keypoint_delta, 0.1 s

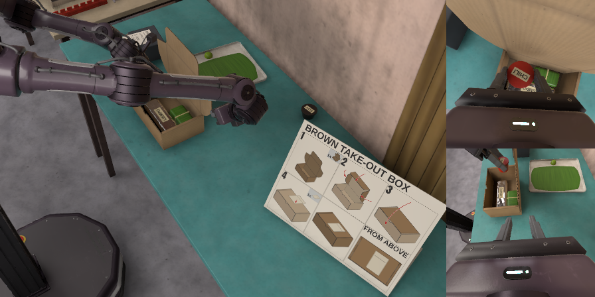R -9 1060 1038, -40 67 63, 85 0 53, 37. L -210 1116 1240, 39 84 38, 69 0 -72, 55. Base. Camera 1254, 0 77 64, 100 0 0

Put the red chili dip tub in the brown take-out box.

R499500500504500502496500498 L500500500496499504503499497 B500500500
